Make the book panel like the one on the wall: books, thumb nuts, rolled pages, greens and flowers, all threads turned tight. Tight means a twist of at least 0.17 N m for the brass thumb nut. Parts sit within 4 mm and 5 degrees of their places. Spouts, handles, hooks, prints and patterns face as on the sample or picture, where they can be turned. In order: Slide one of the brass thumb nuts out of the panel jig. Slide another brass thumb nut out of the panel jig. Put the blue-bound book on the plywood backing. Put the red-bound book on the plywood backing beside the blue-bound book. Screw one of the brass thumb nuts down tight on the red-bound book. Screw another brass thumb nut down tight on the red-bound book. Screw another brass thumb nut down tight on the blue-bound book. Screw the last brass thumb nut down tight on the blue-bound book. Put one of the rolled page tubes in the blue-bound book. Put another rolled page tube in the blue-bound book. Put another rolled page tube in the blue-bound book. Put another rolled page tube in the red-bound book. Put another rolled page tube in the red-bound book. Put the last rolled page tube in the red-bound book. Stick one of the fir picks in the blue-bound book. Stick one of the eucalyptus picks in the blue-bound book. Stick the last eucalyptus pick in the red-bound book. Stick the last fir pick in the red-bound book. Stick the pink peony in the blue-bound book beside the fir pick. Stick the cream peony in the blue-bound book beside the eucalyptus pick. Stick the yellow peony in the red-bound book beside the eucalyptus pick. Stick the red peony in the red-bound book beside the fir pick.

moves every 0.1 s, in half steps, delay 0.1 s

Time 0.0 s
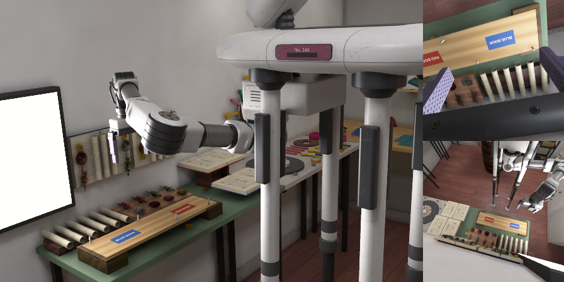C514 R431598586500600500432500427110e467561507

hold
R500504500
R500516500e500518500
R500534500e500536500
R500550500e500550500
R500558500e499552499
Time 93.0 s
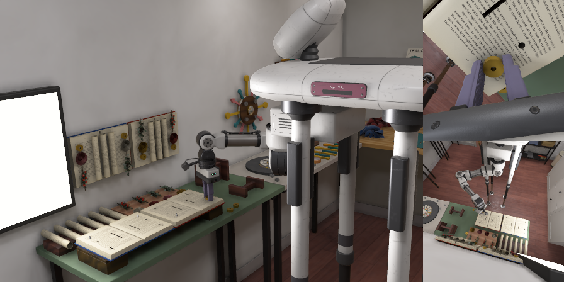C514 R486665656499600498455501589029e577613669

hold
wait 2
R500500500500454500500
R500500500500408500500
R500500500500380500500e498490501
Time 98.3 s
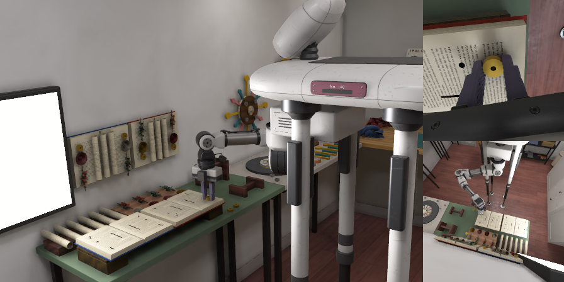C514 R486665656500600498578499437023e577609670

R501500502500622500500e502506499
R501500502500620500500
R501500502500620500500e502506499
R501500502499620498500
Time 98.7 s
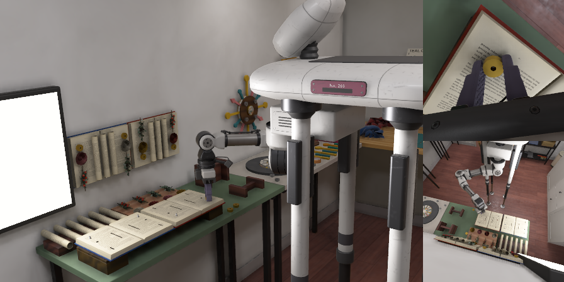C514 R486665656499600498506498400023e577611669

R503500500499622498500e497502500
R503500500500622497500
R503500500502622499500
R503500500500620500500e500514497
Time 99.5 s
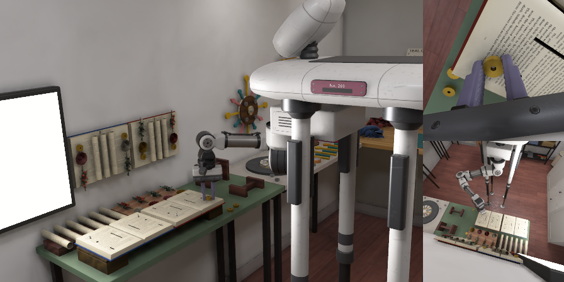C514 R486665656499600498400499504023e576615669

R501500502500620500500
R501500502502622499500
R500500500500614500507e499510498
R500500500500574500500
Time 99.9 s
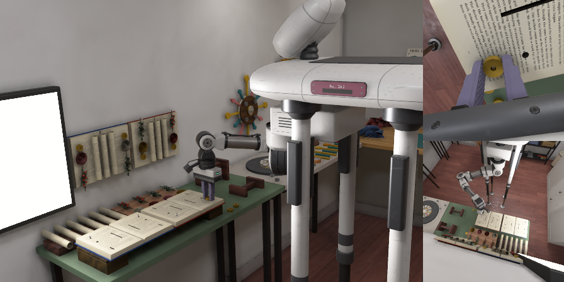C514 R486665656500600498436501577023e576618669

R500500500500532500500
hold
hold
hold
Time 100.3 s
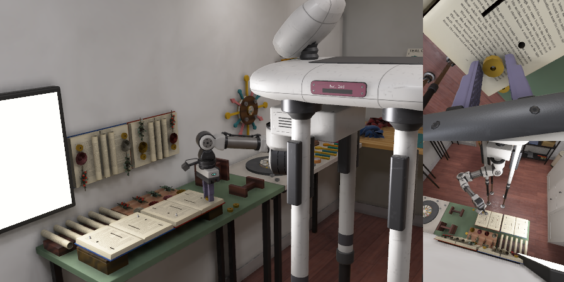C514 R486665656499600498455501589030e576618669

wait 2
R500500500500454500500
R500500500500406500500
R500500500500380500500e501486502
R500500500500380500500
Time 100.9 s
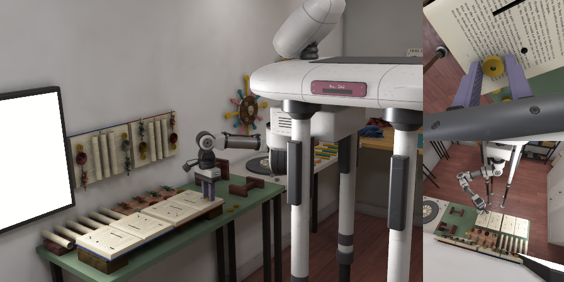C514 R486665656500600498431501572030e576618669

R500500500500380500500
R500500500500378500500e501488502
R500500500500378500500
R500500500500380500500e501484502
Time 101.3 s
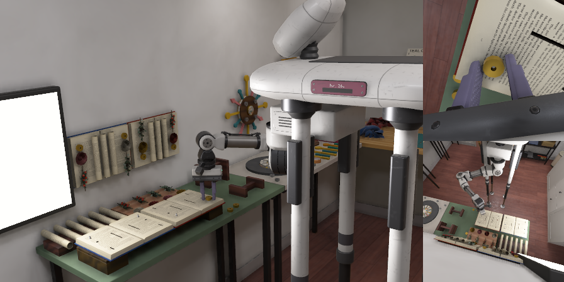C514 R486666656500600498400500498030e576615669

R500500500500380500500
R500500500500378500500e501486502
R502500499500378500500
R500500500500380500500e501486502
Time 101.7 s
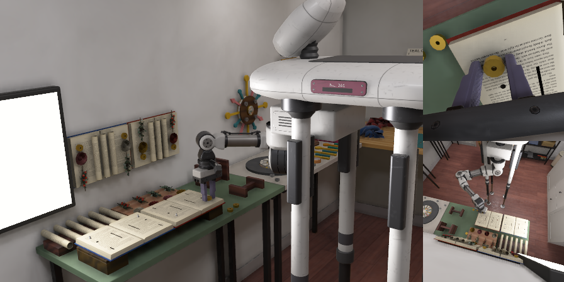C514 R486666656499600499434498425030e577613669

R500498500500380500500
R500500500500380500500
R500500500500378500500e500492500
R500500500500378500500
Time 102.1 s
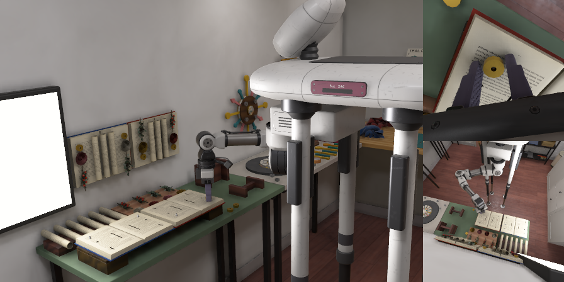C514 R486665656499600498511498401030e577611669

R500500500500378500500
R500500500500380500500e498490501
R500500500500380500500
R500500500500380500500e498488501
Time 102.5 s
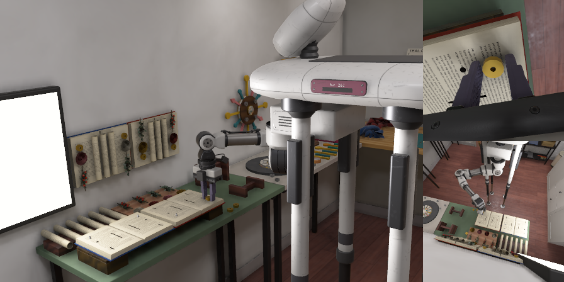C514 R486666656499600498581499442030e577609670

R500500500500378500500
R500500500500378500500
R500500500500378500500e500494500
R499500498500380500500
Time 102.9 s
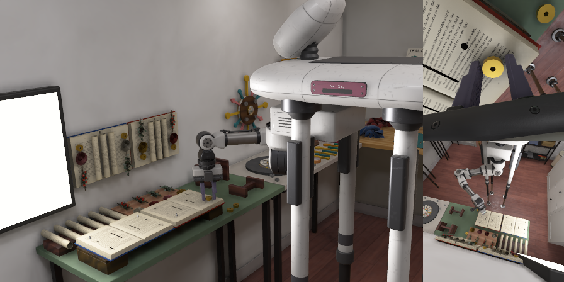C514 R486665656500600498598501521030e577608670

R500500500500380500500e498486501
R500502500500380500500
R500500500500378500500
R500498500498386501490e504494499
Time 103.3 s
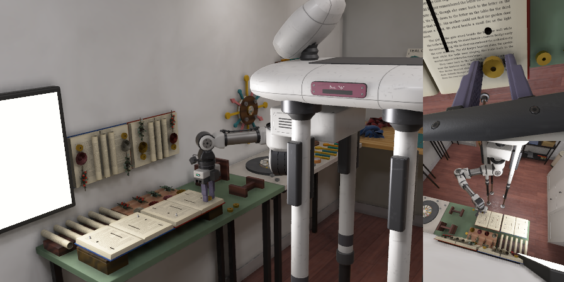C514 R486666656500600498550501586030e576606670

R500500500498424501500
hold
hold
hold
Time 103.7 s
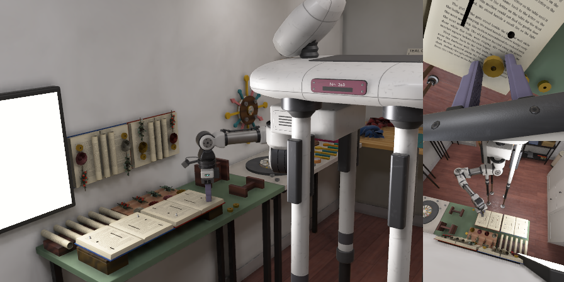C514 R486666656499600498498502600026e577606670

hold
hold
R500498500500500500495
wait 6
R500496500500546500500
R500496500500592500500
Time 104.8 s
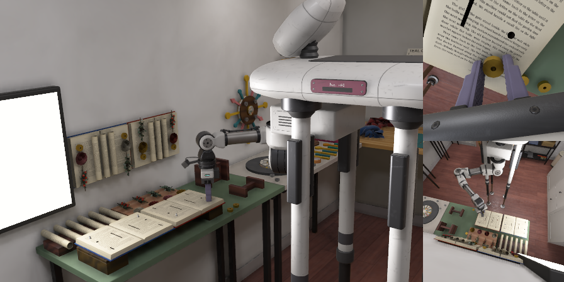C514 R486666656499600498500502600024e577606670

R500498500500618500500e500502500
R500498500500620500500
R500496500502622499500
R500496500500622500500e494502500
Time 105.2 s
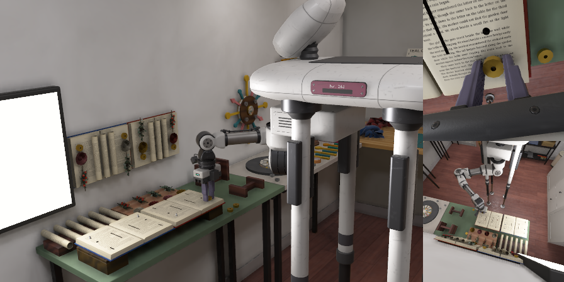C514 R486666656499600498571502570024e577607670

R500498500500620500500
R500498500500620500500
R500498500500622500500e500502500
R500498500500622500500
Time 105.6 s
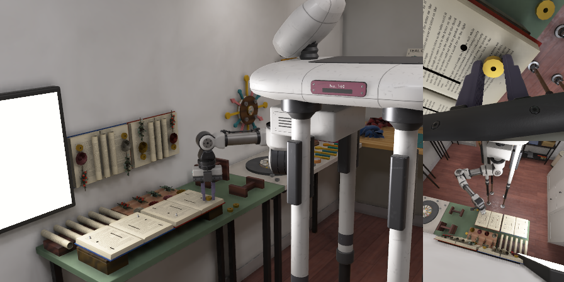C514 R486666656499600498600501494024e577608670

R500498500500620500500
R500498500500620500500e500504500
R500498500500622500500
R501496502500622500500
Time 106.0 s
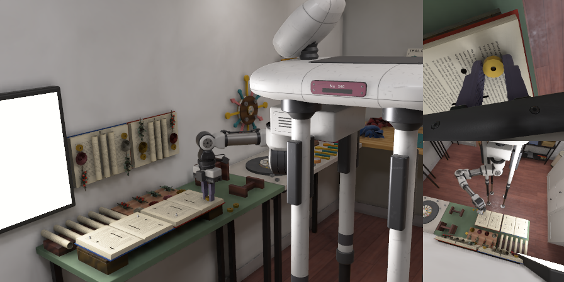C514 R486666656499600498563499422024e577609670

R501496502500622500500e502510499
R501496502500620500500
R500496500500620500500e500504500
R500496500500620500500
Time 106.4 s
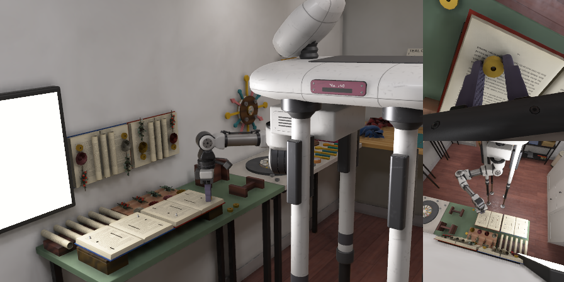C514 R486666656499600498475498403024e577611669

R500496500500622500500e500504500
R500496500500622500500
R500496500500622500500e500506500
R500496500500620500500
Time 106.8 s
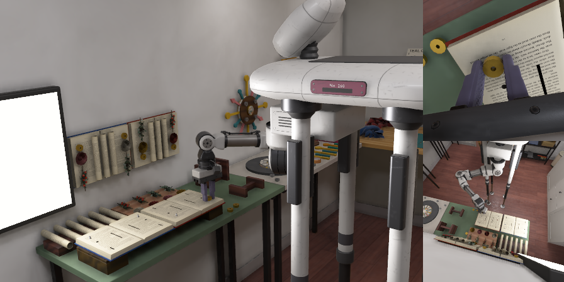C514 R486666656500600498417499445024e576613669

R500496500500620500500
R500496500500622500500e502512499
R502498499500622500500
R502498499500622500500e502508499
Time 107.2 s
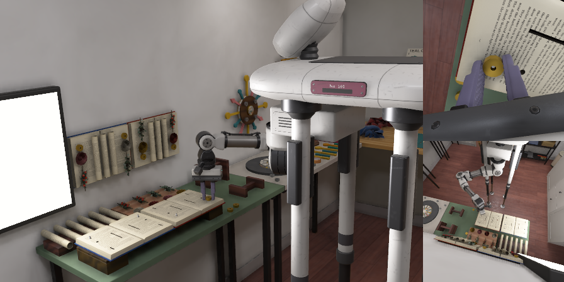C514 R486665656500600498403500525023e576615669

R500500500500622500500
R500500500500616500510e499510498
R500500500500576500505
R500500500500534500500
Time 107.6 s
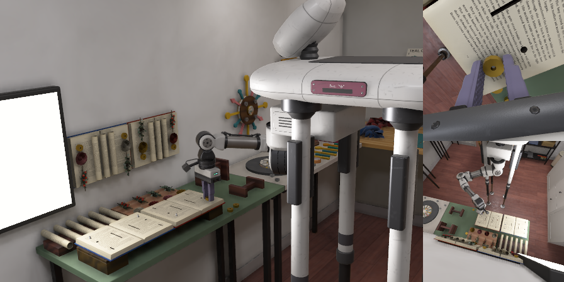C514 R486665656500600498449501586025e576618669

hold
hold
hold
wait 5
R500502500
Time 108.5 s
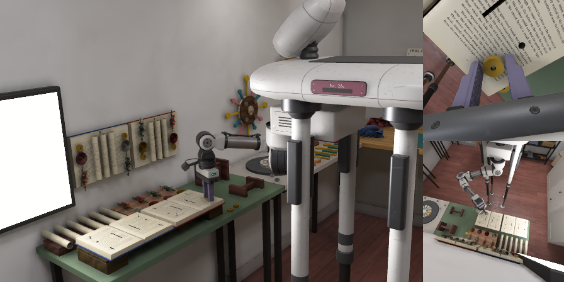C514 R486665656500600498455501589030e576618669

hold
hold
hold
R500500500500456500500
R500500500500412500500e501490502
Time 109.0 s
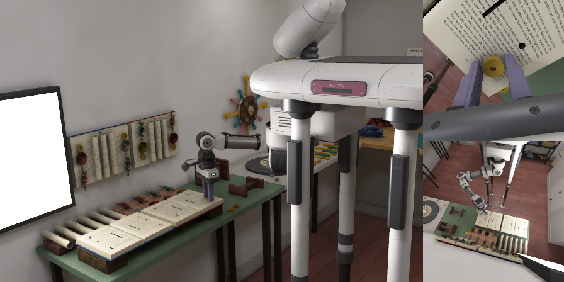C514 R486666656500600498455501589030e576618669

R500500500500388500500
R500498500500388500500e503482503
R500498500500388500500
R500500500500386500500
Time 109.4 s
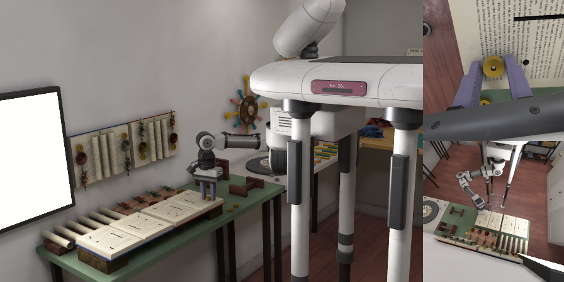C514 R486666656500600498409500542030e576616669

R500500500500386500500e504484502
R500500500500394500489
R500498500500430500500
R500500500500470500500
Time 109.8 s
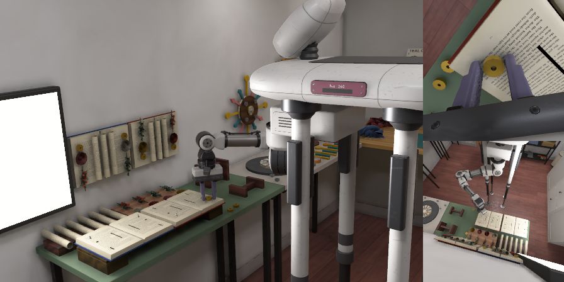C514 R486665656500600499405499468030e576613669

R500500500
hold
hold
hold
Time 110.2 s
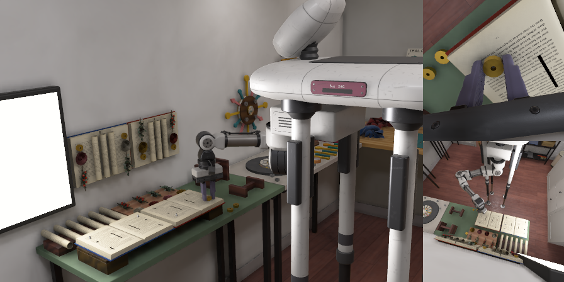C514 R486665656499600499411499455024e576613669

R500500500500500500494
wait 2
R500500500500548500500
R500500500500596500500e500506500
R500500500500624500500
R500500500500628500500
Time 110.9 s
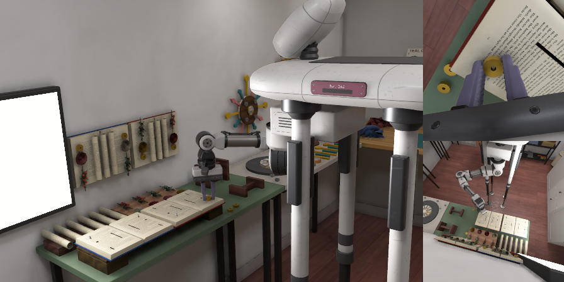C514 R486665656500600499400499494024e576614669

R500500500500632500500e500518497
R501502502500622500500
R500502500500580500500
R500502500500536500500
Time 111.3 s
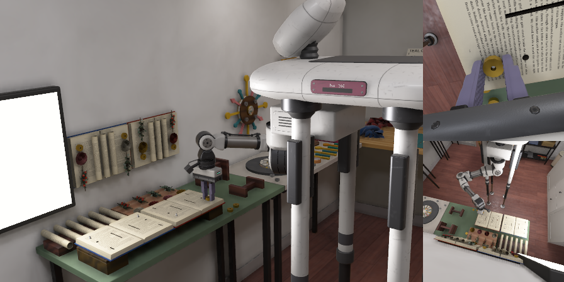C514 R486665656500600498431501572024e576617669

Re504492502
hold
hold
hold
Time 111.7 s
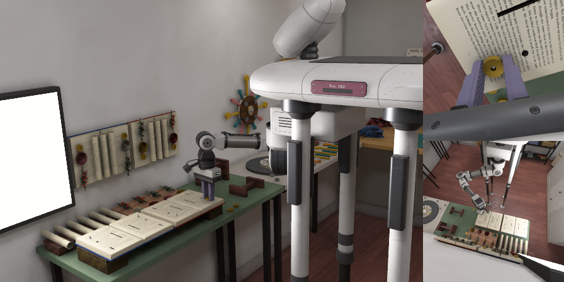C514 R486666656499600498433501574024e576616669

R500500500500516500500
R500500500500530500500
R500500500500540500500
R500500500500538500510
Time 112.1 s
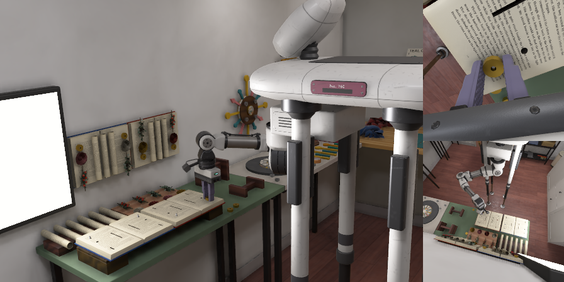C514 R486666656499600498443501582024e576617669

R501500502500526500506
hold
hold
R500500500
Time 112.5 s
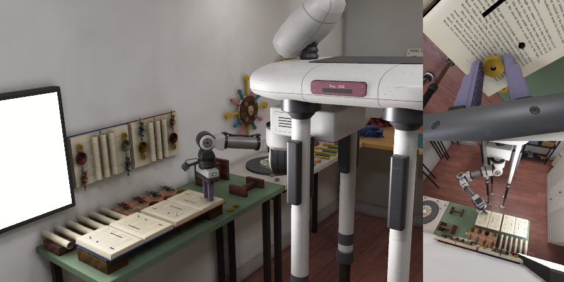C514 R486666656499600498455501589030e576618669

hold
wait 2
R500478500
R503454500500492500507e502458506
R512446508500462500500e511448504
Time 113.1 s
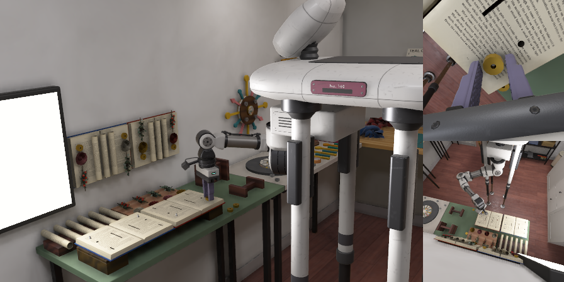C514 R486663656499600498455501589030e576618669

R523454517500430500500e530438498
R529472522500408500500e533446493
R532484525500400500500e533464490
R532496522500396500500e536492487
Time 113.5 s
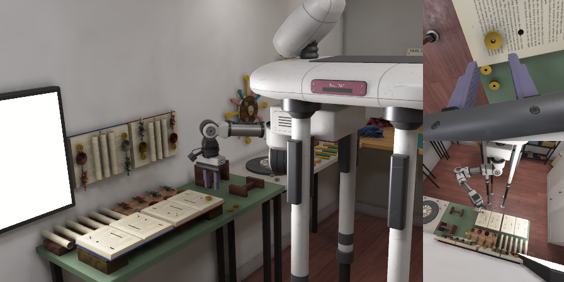C514 R491655659499600499419500558037e580606669

R532496525500396500500e534502487
R534500524500394500500e528504487
R532502525500394500500e528508487
R532500525500396500500e532504486
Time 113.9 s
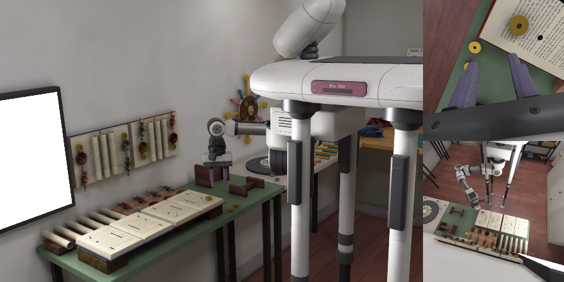C514 R497654664499600498401499490037e587605666

R534502524500396500500e530508485
R534508524502396499500e530508485
R531516524502394499500e530510485
R531530524500396500500e528514484
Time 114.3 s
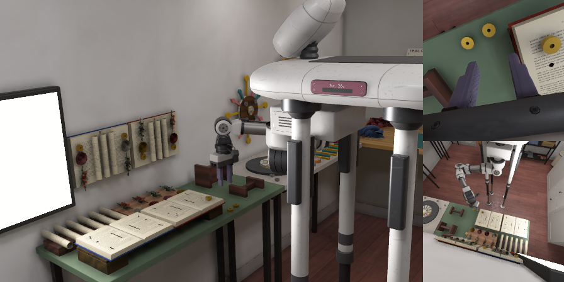C514 R504656669499600499432498427037e593607663

R531538524500396500500e527520482
R534550524500396500500e530524480
R532554522502398499500e528520481
R527550519500416500500e521516485
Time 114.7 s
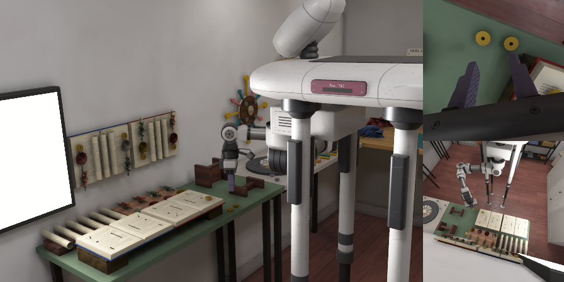C514 R511665675499600499505499400037e601612659

R519536516500438500500e511508491
R509518508500466500500
hold
R500500500
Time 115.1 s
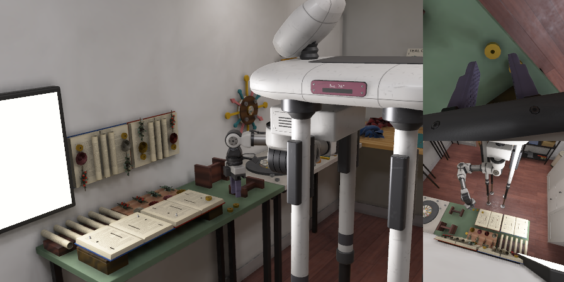C514 R513670677499600498534499406037e603613657

hold
hold
R498518501
R498536501
R498548501
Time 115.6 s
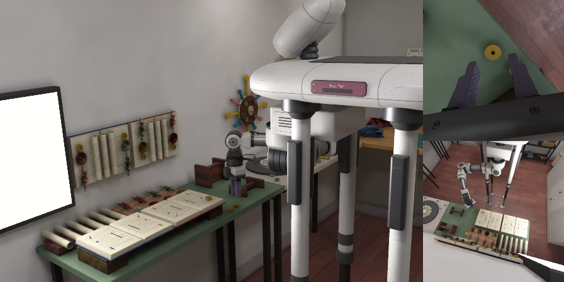C514 R513672677499600499533499406037e602613657

R498548501
R500542500
R500536500
R500522500
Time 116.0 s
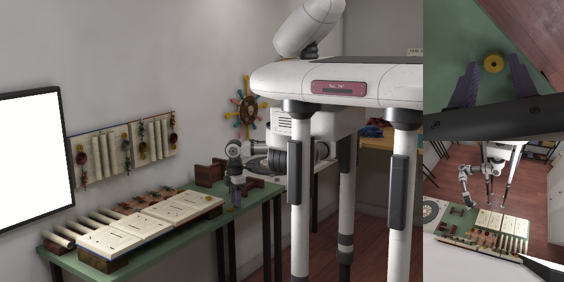C514 R513681677499600498533499406037e602618657

R500508500
hold
R500498500502500499462
R500500500
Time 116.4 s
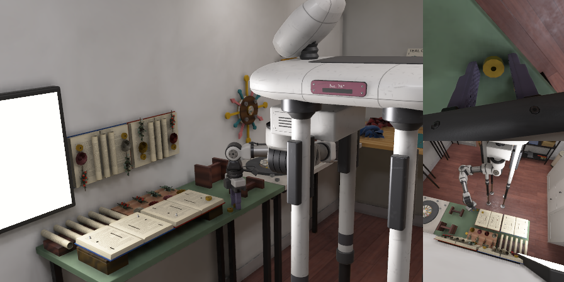C514 R513683677499600499533499406037e602620656

hold
hold
hold
hold
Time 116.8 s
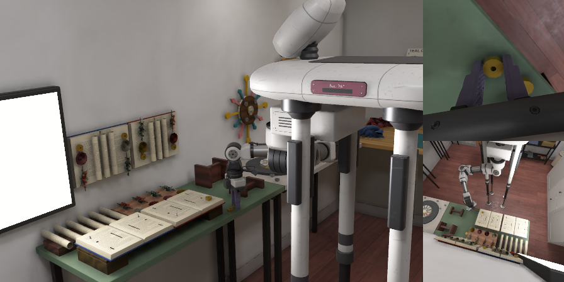C514 R513683677499600499533500406023e602620657

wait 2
R500474500
R500446500e504470505
R499418498500498500500e505456506
R496406495498492501500e501452507
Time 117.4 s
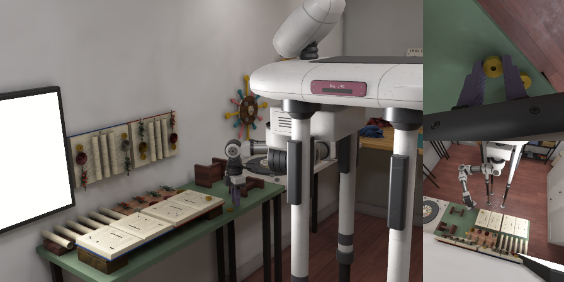C514 R513678677499600499533500406022e602617657

R486394486500476500500e486446514
R472394474500456500500e477448519
R453418454500428500500e460460527
R439450441499406498500e444476532
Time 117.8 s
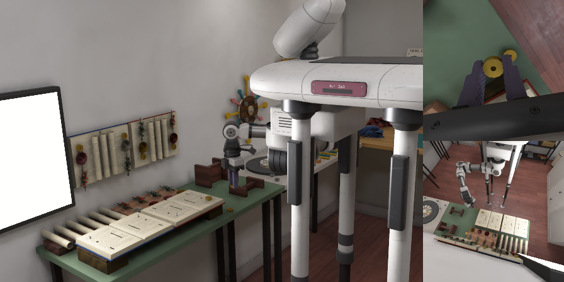C514 R510658674499600499548500412022e600607660

R431480435499392498500e435488535
R430496433500390500500e429496531
R430500433500390500500e429500531
R430500431500390500500e422502529
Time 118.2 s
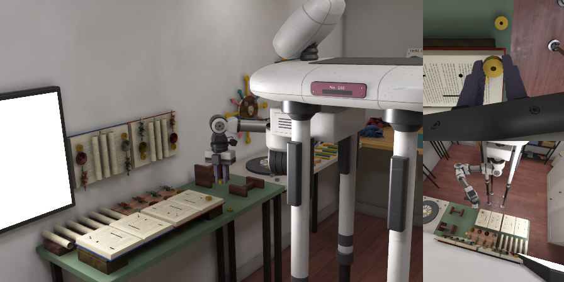C514 R496652660500600499596500472022e584603667

R429502432500390500500
R430500433498390501500
R430500433497388500500e411502518
R432500432499388498500e404496514
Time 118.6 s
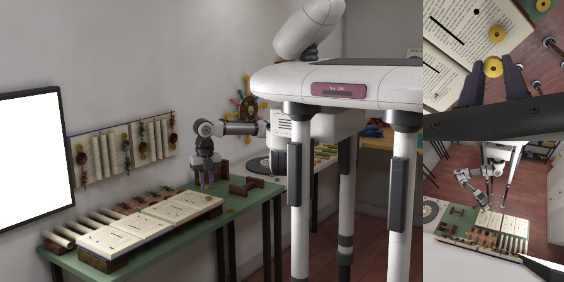C514 R484652648500600499593501538022e571604671

R432500432500390500500e401494508
R432502432500390500500e403502504
R430506433498390501500e404504498
R433514434498394501500e408510494
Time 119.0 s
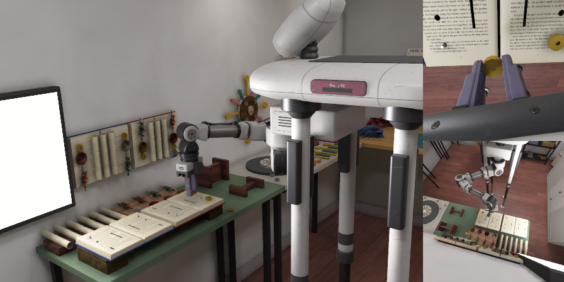C514 R470652635501600499540501591022e552603673

R443514446498410501500
R458512460500432500500
R476506478500462500500
hold
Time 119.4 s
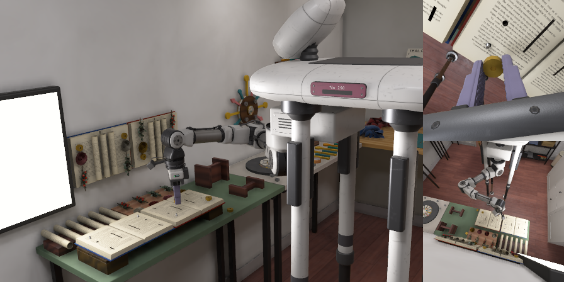C514 R459654623501600499479501598022e535605672

R500500500
hold
hold
R500520500500490500500
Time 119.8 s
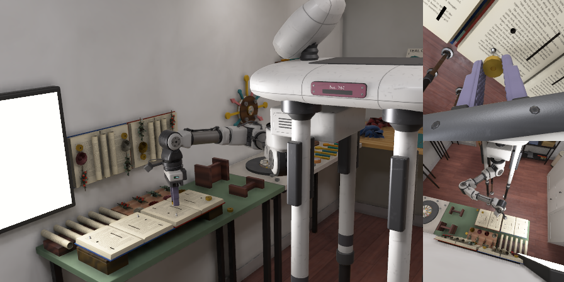C514 R458655622501600499473501596022e534606671

R502538499498478501500
R502546499498476501500
R503538500500482503500e511514501
R500528500
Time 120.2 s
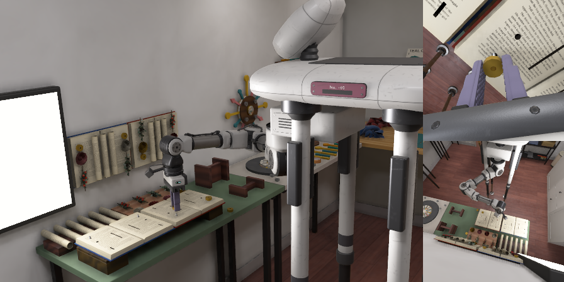C514 R458661622500600498462502593022e535610671

R500520500
R500512500
hold
hold
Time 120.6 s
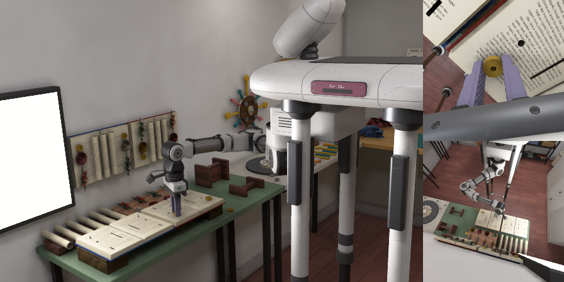C514 R458665622499600498459501591022e536611671

R500504500499546498500
R500504500499592498500
R500504500499618498500e499510498
R500504500500622500500
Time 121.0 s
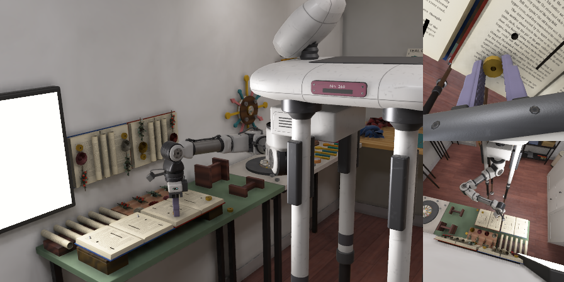C514 R458665622499600498496502600022e536612671

R500504500500622500500
R500504500499622498500e499514498
R500504500498622501500
R500504500498624501500
